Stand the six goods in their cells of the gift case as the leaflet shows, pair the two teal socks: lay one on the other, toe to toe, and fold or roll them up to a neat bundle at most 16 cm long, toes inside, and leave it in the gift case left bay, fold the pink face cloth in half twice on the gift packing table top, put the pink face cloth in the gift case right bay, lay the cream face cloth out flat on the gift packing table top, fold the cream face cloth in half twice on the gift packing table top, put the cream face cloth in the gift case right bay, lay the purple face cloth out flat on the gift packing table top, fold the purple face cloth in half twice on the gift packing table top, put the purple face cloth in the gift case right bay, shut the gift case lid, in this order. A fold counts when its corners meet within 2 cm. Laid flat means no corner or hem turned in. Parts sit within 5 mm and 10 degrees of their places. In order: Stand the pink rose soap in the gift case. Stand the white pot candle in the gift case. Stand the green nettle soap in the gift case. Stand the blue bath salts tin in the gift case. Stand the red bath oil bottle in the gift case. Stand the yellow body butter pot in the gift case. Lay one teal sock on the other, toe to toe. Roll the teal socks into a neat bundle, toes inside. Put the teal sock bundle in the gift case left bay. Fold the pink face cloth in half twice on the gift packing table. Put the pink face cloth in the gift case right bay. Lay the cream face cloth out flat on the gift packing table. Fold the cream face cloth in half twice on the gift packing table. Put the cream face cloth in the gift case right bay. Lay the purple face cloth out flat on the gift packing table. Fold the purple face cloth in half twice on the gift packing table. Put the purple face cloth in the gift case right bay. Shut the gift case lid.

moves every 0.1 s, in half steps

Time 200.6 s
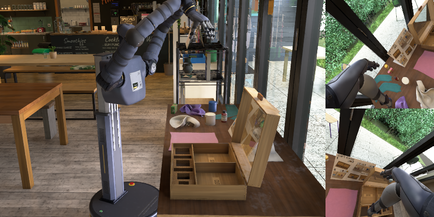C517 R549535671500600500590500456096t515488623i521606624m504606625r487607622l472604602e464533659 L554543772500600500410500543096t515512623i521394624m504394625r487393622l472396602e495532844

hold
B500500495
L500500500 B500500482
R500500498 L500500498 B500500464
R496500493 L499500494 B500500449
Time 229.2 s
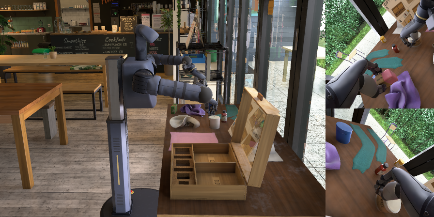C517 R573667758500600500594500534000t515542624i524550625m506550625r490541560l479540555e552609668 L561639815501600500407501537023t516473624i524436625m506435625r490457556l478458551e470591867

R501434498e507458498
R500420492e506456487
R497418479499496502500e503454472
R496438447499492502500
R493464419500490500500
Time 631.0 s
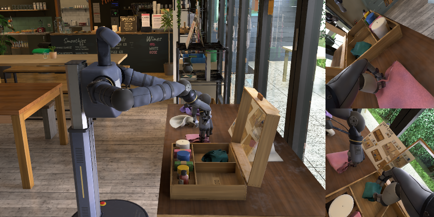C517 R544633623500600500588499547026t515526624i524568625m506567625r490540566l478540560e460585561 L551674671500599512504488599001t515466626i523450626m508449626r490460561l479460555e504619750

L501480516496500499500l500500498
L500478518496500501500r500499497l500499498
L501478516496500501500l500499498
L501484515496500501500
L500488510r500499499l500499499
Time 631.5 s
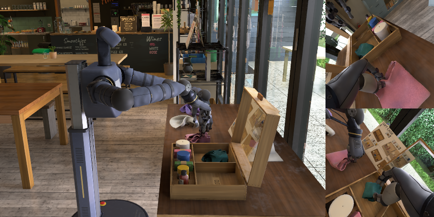C517 R544633623500600500588499547026t515526624i524568625m506567625r490540566l478540560e460585561 L552669676500600508503492600001t515465626i523450626m508449626r490459557l479459552e504618755

L501494506498500500500
L500496502r499499499
Lr499499499
Lr499498499
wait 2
L500502498
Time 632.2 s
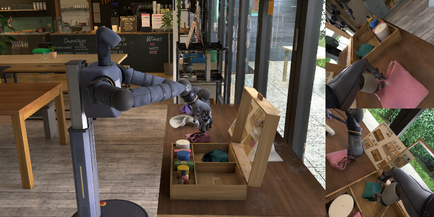C517 R544633623500600500588499547026t515526624i524568625m506567625r490540566l478540560e460585561 L552668676500600507503493600001t515465626i523450626m508449626r490457556l478459551e504618757

L499502494
L499506487502500500500
L499508484504500501500
L498510479
L499512477504500499500
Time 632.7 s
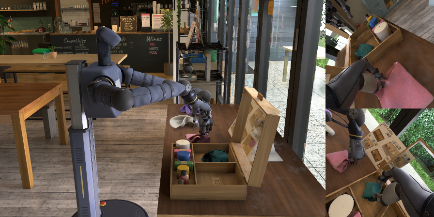C517 R544633623500600500588499547026t515526624i524568625m506567625r490540566l478540560e460585561 L551670672500600509504491599001t515465626i523450626m508449626r490457556l478459551e505618752

L499516477504500499500
L500516480504500499500
L499518484504500499500
L499514485504500499500
L498510491
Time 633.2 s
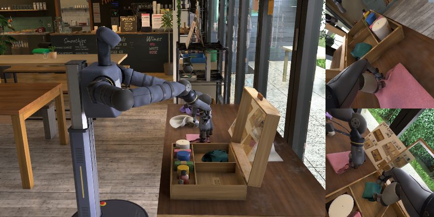C517 R544633623500600500588499547026t515526624i524568625m506567625r490540566l478540560e460585561 L551674668501599514504486599001t515465626i523450626m508449626r490457556l478459551e505619746

L499506496
hold
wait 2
Lt502477491i498509496m498509494
Lt501490496i501495501m499497498r500501504l501501503
L500500498t500508499i501484501m499483500r501504505
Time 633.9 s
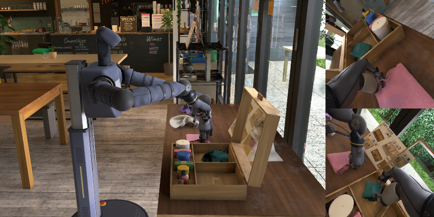C517 R544633623500600500588499547026t515526624i524568625m506567625r490540566l478540560e460585561 L551675667501599514503486599003t515465625i524447626m508446626r490458558l479459553e504619745

L501500496496500501500t500516499i501477500m500478500r500502509l500502505
L499498494t500519500i499478498m499479499r500501506l500501503
L499498494496500501500t500512500i500488499m499489499r500500504
L500496492496500499500t500504500m499497500r500500502l500500502
L499498494496500499500
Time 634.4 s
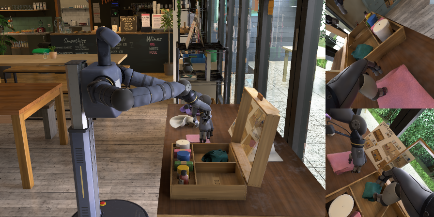C517 R544633623500600500588499547026t515526624i524568625m506567625r490540566l478540560e460585561 L551674665501599510503490599042t515482624i524425625m506425625r490460565l478461557e504620744

L500496492494500501500t500499500i500501500m500501500
L500496492l501500502
L498496491
L498494489498500500500
L499492487496500499500
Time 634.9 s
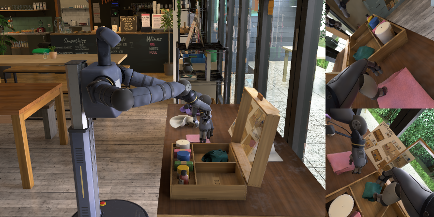C517 R544633623500600500588499547026t515526624i524568625m506567625r490540566l478540560e460585561 L551673663500600507504493600040t515481624i524426625m506426625r490460566l479461559e504620744

L500490490
L500490490498500500500
L500486492e503490497
L499480496498500502500e503486503
L500472500496500501500
